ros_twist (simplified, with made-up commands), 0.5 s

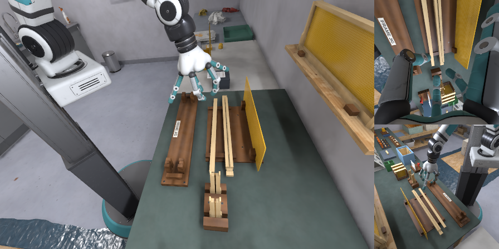R 343 -446 1127, 13 -22 -97, -37 -92 16, 46, tips 0 -33 147, 113 -37 129, 17 24 146, -17 24 146, -113 -37 129. Base. Camera 4 -782 1445, 42 58 -69, 72 -68 -13

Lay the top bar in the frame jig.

twist: {linear: {x: 0.072, y: -0.013, z: -0.035}, angular: {x: 0.03, y: 0.17, z: 0.69}}
gripper: {position: 0.038}
thumb: {thumb_x: 0.000, thumb_y: 0.015, thumb_z: -0.003}
index: {index_x: -0.003, index_y: 0.001, index_z: 0.002}
middle: {middle_x: -0.005, middle_y: -0.008, middle_z: -0.003}
ring: {ring_x: 0.005, ring_y: -0.008, ring_z: -0.003}
little: {little_x: 0.003, little_y: 0.001, little_z: 0.002}
cmd_vel: {linear: {x: 0.000, y: 0.000}, angular: {z: 0.000}}
